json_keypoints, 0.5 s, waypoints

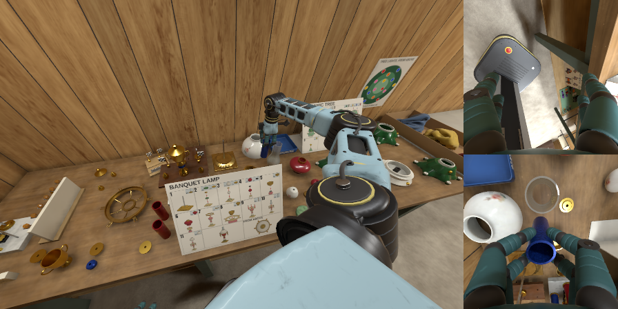R 440 -588 943, 1 -1 -100, -83 56 -1, 13, tips 19 -14 130, 19 15 130, -19 15 131, -19 -15 130. L 239 171 793, 11 -37 -92, 67 -65 34, 112, tips 19 66 131, 19 -66 131, -19 -66 131, -19 66 131. Base. Head -42 45. Camera 112 -56 1458, 53 -47 -71, -67 -74 0
{"right": {"points": [439.3, -586.6, 1063.3, 453.5, -596.8, 943.5, 426.4, -578.5, 943.2], "thumb": [19.0, -13.7, 129.9], "index": [18.6, 15.2, 130.4], "middle": [-18.6, 15.4, 130.5], "ring": [-18.6, -15.4, 130.5]}, "left": {"points": [226.5, 215.7, 903.3, 283.8, 127.8, 815.4, 195.1, 213.9, 770.0], "thumb": [18.6, 66.1, 131.1], "index": [18.6, -66.1, 131.0], "middle": [-18.6, -66.1, 131.0], "ring": [-18.6, 66.1, 131.0]}, "base": [0.0, 0.0, 0.000], "head": [-0.731, 0.784]}

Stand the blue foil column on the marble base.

{"right": {"points": [445.6, -578.7, 1180.5, 453.8, -583.9, 1060.4, 437.1, -572.9, 1060.5], "thumb": [18.5, -3.8, 126.1], "index": [18.6, -1.1, 123.4], "middle": [-18.6, -1.5, 123.1], "ring": [-18.6, 1.9, 123.0]}, "left": {"points": [227.0, 216.2, 903.1, 284.4, 128.3, 815.2, 195.7, 214.4, 769.8]}}
